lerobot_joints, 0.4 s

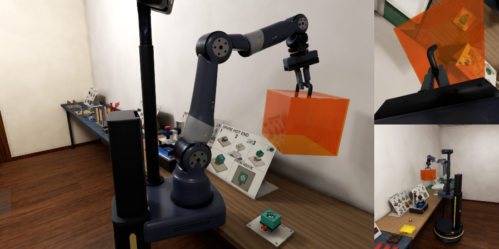R joints -3 17 54 -6 94 -69, 526 3 556, 26 -9 -96, -91 30 -28, 14. Torso joints 580. Base. Camera -170 -699 649, 28 92 -27, 95 -30 -1
{"j1.pos": -3.3, "j2.pos": 17.1, "j3.pos": 54.2, "j4.pos": -6.3, "j5.pos": 93.7, "j6.pos": -69.5, "grip.pos": 12, "t1.pos": 579.9, "forward.pos": 0.0, "left.pos": 0.0, "turn_left.pos": 0.0}

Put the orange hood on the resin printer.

{"j1.pos": -10.0, "j2.pos": 12.3, "j3.pos": 53.4, "j4.pos": -6.8, "j5.pos": 99.0, "j6.pos": -67.0, "grip.pos": 0, "t1.pos": 580.1, "forward.pos": 0.0, "left.pos": 0.1, "turn_left.pos": 0.0}
